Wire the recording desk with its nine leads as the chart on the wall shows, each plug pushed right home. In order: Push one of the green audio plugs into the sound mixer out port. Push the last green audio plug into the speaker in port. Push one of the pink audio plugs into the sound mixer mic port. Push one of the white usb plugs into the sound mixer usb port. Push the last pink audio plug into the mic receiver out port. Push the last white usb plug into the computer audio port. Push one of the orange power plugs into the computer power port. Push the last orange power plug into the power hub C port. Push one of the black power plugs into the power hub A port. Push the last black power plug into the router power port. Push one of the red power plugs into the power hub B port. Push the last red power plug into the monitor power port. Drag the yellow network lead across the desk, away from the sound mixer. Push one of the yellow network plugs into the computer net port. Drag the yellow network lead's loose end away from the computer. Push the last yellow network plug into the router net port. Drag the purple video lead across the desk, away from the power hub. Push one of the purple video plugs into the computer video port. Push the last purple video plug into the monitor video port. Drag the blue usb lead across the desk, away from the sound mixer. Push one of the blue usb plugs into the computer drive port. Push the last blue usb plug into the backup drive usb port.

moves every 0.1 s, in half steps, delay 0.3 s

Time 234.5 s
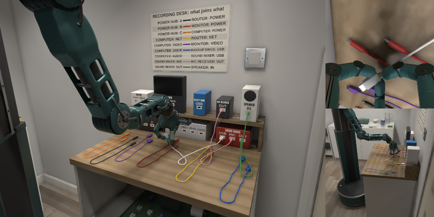C515 R502599482492596527433515427014t500483636i511506633m486508635e462544396

hold
R507470497500514500500
R511442493500528500500
R518430490502534501500
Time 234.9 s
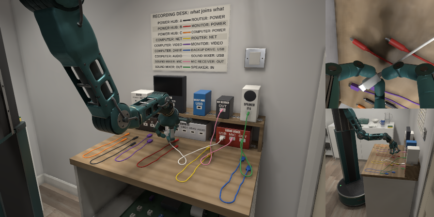C515 R502598482492596527433514427014t500483636i511506633m486508635e462544397

R522438487502534501500
R530450488500534500500
R537460485500536500500
R549476480500536500500
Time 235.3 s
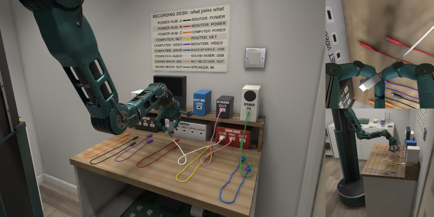C515 R505587480496596529421515441014t500483636i511506633m486508635e461544396

R558488474500534500500
R563496472500534500500
R565498473501534498500
R565502476501534498500
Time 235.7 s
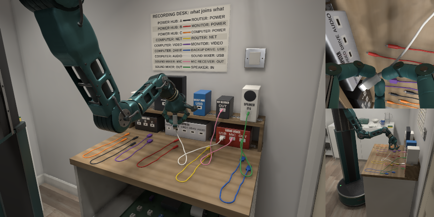C515 R514580477503595530409515462014t500483636i511506633m486508635e462544398

R561508483500534500500
R554522504500528500500
R544538528500520500500
R536536545501512498500
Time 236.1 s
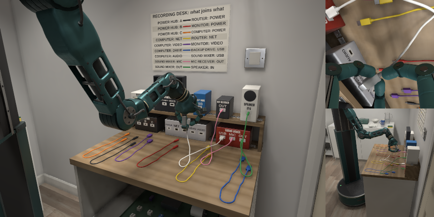C515 R529580471511595528402515488014t500483636i511506633m486508635e467541400

R529522550
R523508544
R518500536
R515498530
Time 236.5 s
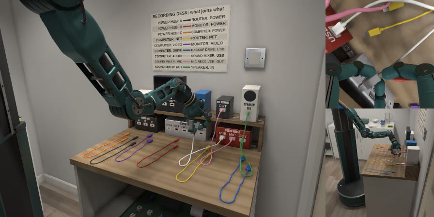C515 R536587477514595527401515498014t500483636i511506633m486508635e472537406

R512500526
R507500516500500500500
hold
hold
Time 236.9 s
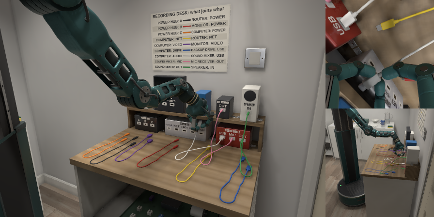C515 R540587485514595527401515498014t500483636i511506633m486508635e477529415

R501492503
R500484500
R500480500
R499480497
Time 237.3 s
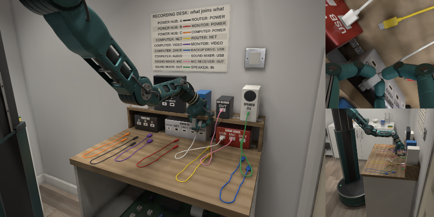C515 R540587485514595527401515499014t500483636i511506633m486508635e477528415

R499480497t500506497i497498499m508495496
R499478497t500507496m509495495
R498484499i496498499m510494494
Rt500508496
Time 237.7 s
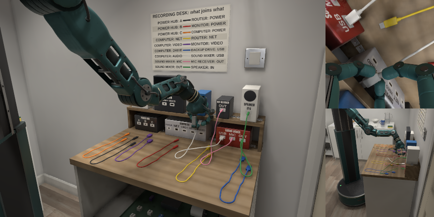C515 R540584485514595527401515498014t500483636i511507633m486508636e477529414

Rt500508495i495497499
hold
Rt500509494i495497498m511494492
R498496499
